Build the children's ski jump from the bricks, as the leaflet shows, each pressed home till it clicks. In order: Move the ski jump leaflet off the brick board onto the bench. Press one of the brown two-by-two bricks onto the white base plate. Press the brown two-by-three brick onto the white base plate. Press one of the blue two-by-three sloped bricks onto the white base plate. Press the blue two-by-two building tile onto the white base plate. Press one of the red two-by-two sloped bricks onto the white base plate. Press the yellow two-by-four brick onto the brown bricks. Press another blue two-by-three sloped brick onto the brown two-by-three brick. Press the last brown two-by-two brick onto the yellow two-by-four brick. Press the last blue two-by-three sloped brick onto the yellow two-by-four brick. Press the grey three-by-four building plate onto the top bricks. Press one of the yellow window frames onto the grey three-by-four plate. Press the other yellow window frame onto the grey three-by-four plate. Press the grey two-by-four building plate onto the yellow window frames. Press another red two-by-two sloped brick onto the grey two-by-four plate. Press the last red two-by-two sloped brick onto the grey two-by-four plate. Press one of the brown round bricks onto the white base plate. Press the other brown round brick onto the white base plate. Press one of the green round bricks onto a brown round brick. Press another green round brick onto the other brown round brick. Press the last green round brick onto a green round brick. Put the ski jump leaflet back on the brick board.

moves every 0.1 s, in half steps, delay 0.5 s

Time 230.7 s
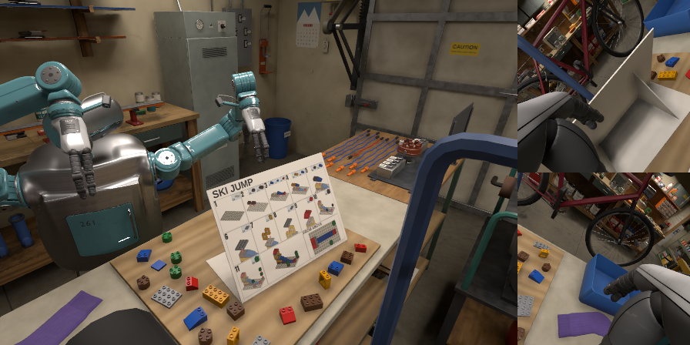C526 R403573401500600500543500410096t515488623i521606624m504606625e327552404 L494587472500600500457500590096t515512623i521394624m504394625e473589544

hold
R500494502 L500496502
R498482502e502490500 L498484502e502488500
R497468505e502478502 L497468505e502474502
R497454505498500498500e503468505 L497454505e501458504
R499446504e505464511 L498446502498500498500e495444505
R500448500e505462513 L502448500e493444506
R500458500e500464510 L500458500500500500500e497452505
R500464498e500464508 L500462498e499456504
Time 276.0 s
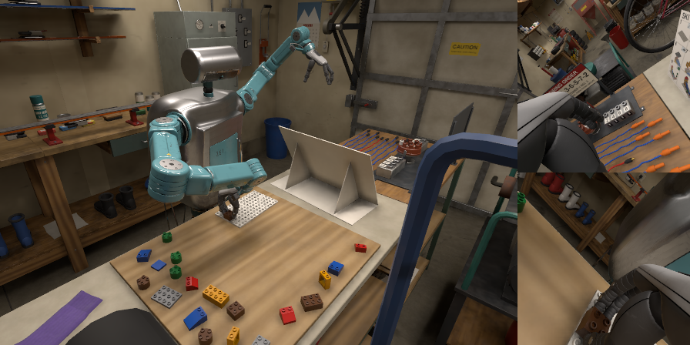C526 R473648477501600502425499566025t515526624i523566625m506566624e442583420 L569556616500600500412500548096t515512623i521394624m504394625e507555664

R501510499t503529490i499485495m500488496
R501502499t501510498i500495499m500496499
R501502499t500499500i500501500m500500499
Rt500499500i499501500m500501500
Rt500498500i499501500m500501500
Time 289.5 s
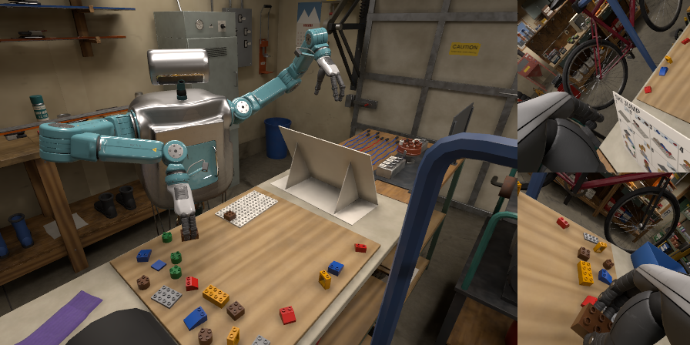C526 R450627427500600500530500405025t515526624i524566625m506567625e374564434 L564556541500600500449500586096t515512623i521394624m504394625e535555613

R549518597501474498500e576508518
R549518597502474499500
R549518597502476501500
R550520595500476500500
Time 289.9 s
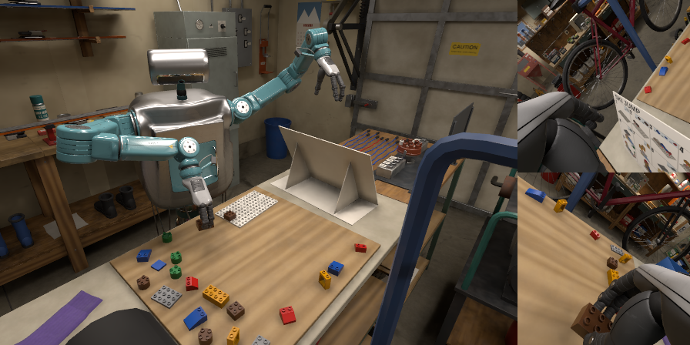C526 R460631445500600500545500411025t515526624i524566625m506567625e387564435 L564556541500600500449500586096t515512623i521394624m504394625e535555613

R547522588501476498500
R538524577501480498500e563516535
R530524563500484500500e551512531
R520528539500490500500e535516523
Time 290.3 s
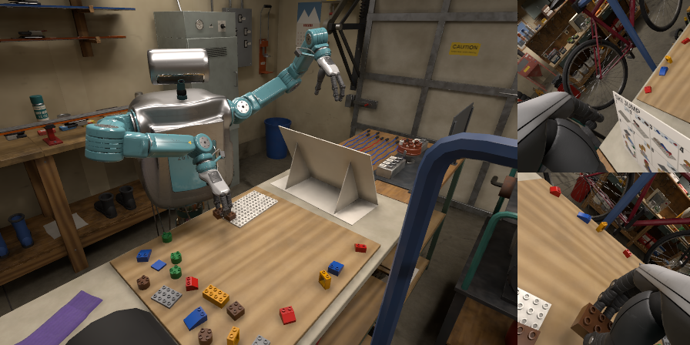C526 R470634466500600500560500420025t515526624i524566625m506567625e404567440 L564556541500600500448500586096t515512623i521394624m504394625e535555613

R512528518
R503518505502498499500
R500506500
hold
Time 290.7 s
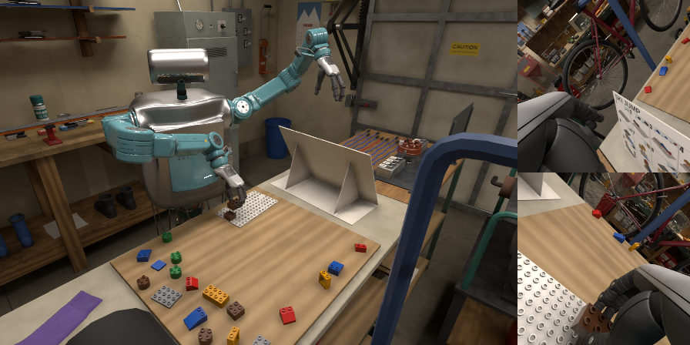C526 R479639484500600500572500431025t515526624i524566625m506567625e418570447 L564556541500600500449500586096t515512623i521394624m504394625e535555613

hold
R502506501
R502514501500498500500
R502516499
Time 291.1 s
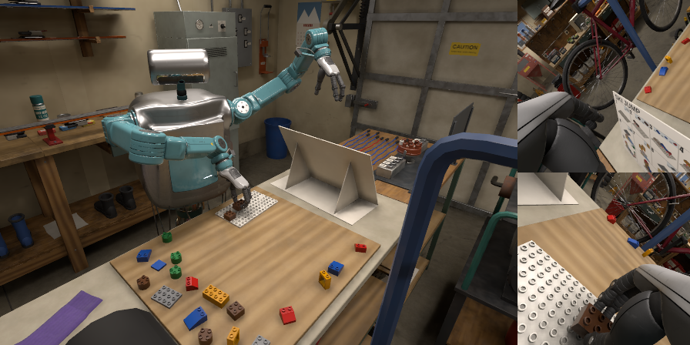C526 R482644487500600500575500433025t515526624i524566625m506567625e420573448 L564556541500600500449500586096t515512623i521394624m504394625e535555613

R503512497
R501508498
R500506500
R499504504
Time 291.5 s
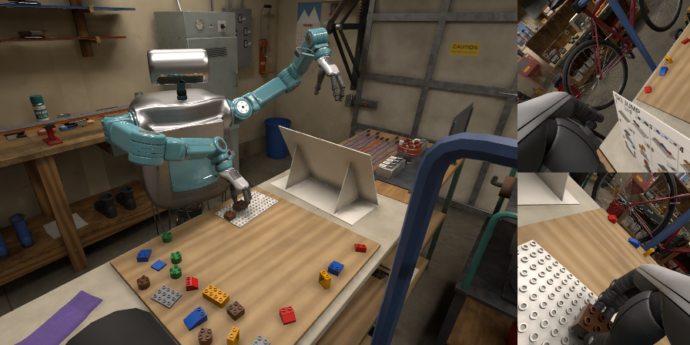C526 R482645488500600500575500434025t515526624i524566625m506567625e420574449 L564556541500600500449500586096t515512623i521394624m504394625e535555613

R498502506e499516498
R498502506e499522498
R502502501e497520497
R502502499e497512497
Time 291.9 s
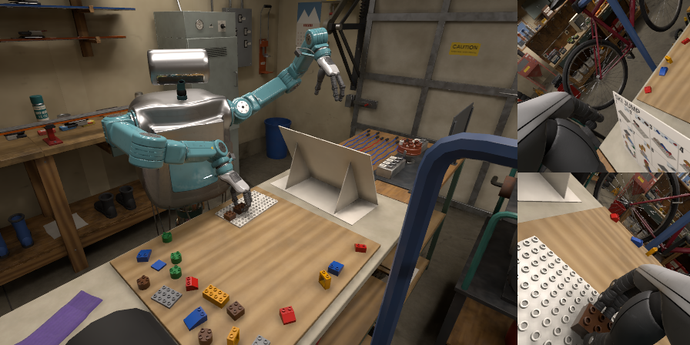C526 R482647487500600500575500434025t515526624i524566625m506567625e420575448 L564556541500600500449500586096t515512623i521394624m504394625e535555613

R501502496
R499502496
R496504499
R496512499
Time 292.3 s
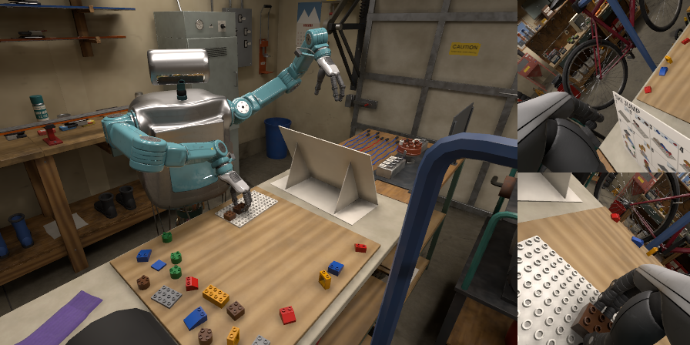C526 R482647488500600500575500434025t515526624i524566625m506567625e420579448 L564556541500600500449500586096t515512623i521394624m504394625e535555613

R498520499
R498528499
R498536499
hold
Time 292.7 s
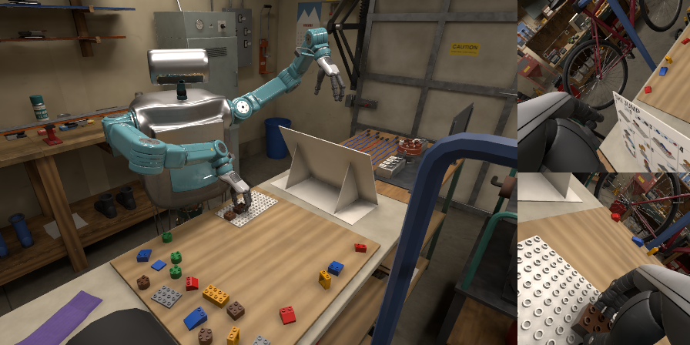C526 R482647488500600501575500434025t515526624i524566625m506567625e420579448 L564556541500600500449500586096t515512623i521394624m504394625e535555613

R496530499
hold
hold
R498516499t502519495i499490498m500491498
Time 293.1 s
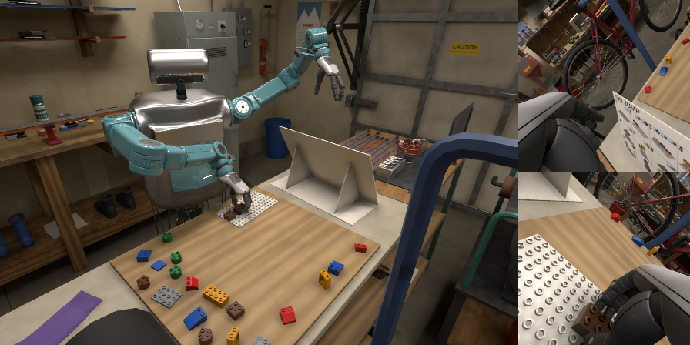C526 R482649488501600500575499434025t514526624i524566625m506566624e420581448 L564556542500600500449501586096t515512623i521394624m504394625e535555613

R498502499t500499500i500499500m500499500
R498502499i500501500m500501500
Rt500499500i500502500m500501500
R496502501t500499500i500502500m500502500
Rt500498500i500502500m500502500
Rt500495500i500506500m500507500
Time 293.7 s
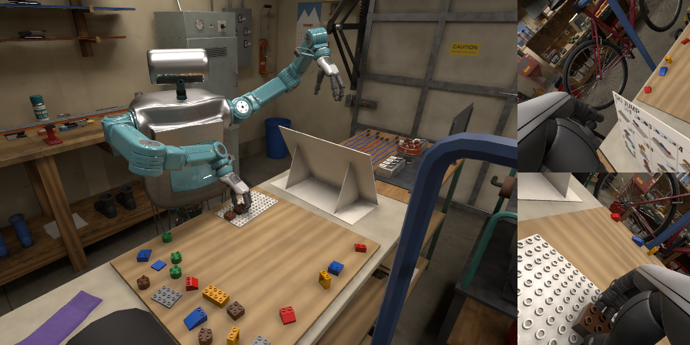C526 R482648488501600500575500434027t515525624i524566625m506566625e420581448 L564556541500600500449500586096t515512623i521394624m504394625e535555613

Rt500496500i500506500m500507500
Rt500498500i500503500m500504501
R500496500t501498500i500502500m500502501
R495474495500498500500i500502500
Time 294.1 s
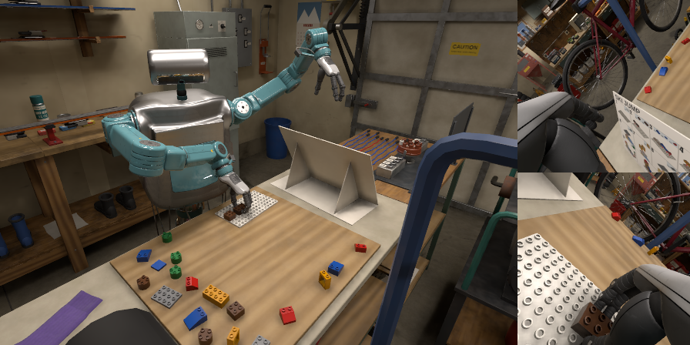C526 R482649488500600500575500434032t515522624i524569625m506569625e420581448 L564556541500600500449500586096t515512623i521394624m504394625e535555613

R484452485500494500500m500501500e475462485
R460450466500486500500t500499500e440454464
R436460446500478500500e402462449
R422472432500474500500e376472448
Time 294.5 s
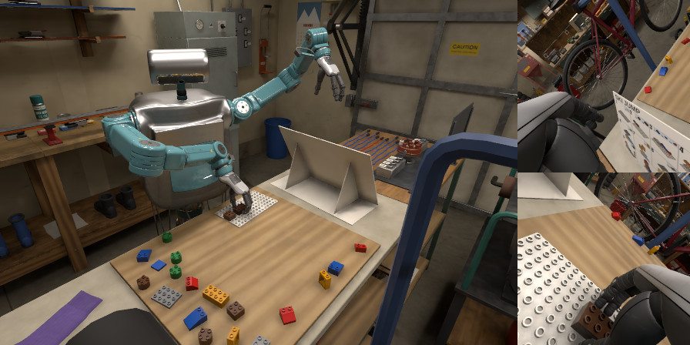C526 R482649488500600500575500434040t514519624i524574625m506575625e420581448 L564556541500600500449500586096t515512623i521394624m504394625e535555613

R417482428500474500500e356478452
R417486428500472500500e349484469
R417488428500472500500e340488483
R415490426499472502500e343490503
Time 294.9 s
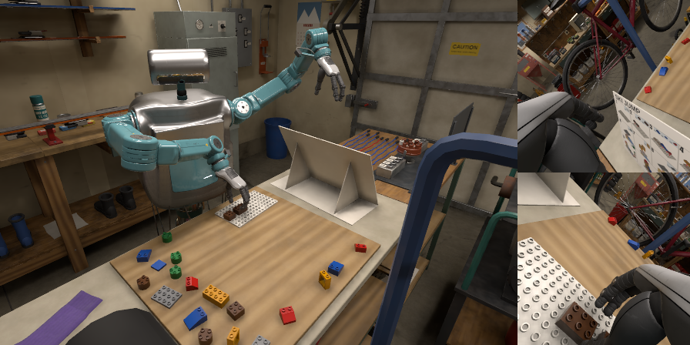C526 R474639481500600500581500442043t515518624i524576625m506576625e407573441 L564556541500600499449501586096t515512623i521394624m504394625e535555613

R413492425499472502500e349492519
R413492425499472502500e353490533
R415492426501472502500e369502544 Le500500500
R416488424500472500500e386506549 Le499500502
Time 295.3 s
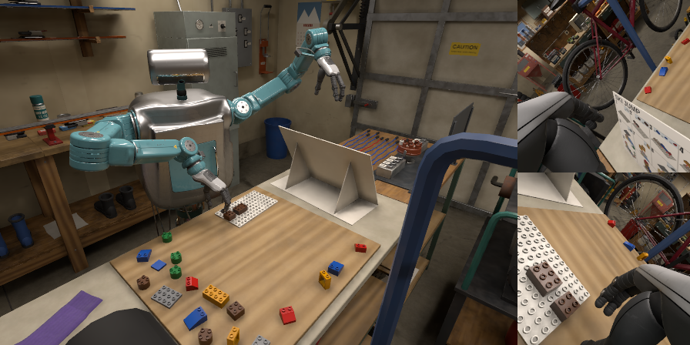C526 R458636468501600500590499457044t515517624i524576625m506576625e375569433 L564556541500600499449501586096t515512623i521394624m504394625e535555613

R415494428500472500500
R417494426498472499500
R420498431498472501500
R429508442499474502500
